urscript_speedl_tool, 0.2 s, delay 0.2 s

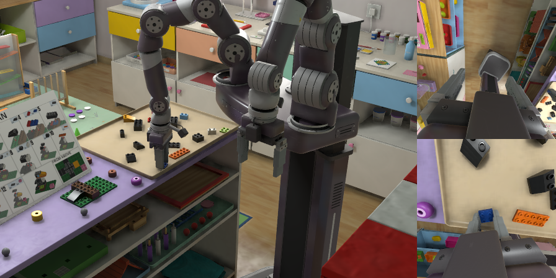R -147 995 1774, 1 100 0, 29 0 96, 30. L 135 702 1249, 0 100 0, -76 0 65, 94. Base. Camera 1777, 1 45 89, 100 -1 0

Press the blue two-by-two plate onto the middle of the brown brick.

speedl(in_tool([0.000, 0.000, 0.000, 0.00, 0.00, 0.00]), a=5) # right
rq_move(219) # right
speedl(in_tool([0.000, 0.000, 0.000, 0.00, 0.00, 0.00]), a=5) # left
rq_move(0) # left
set_base([0.000, 0.000, 0.00])
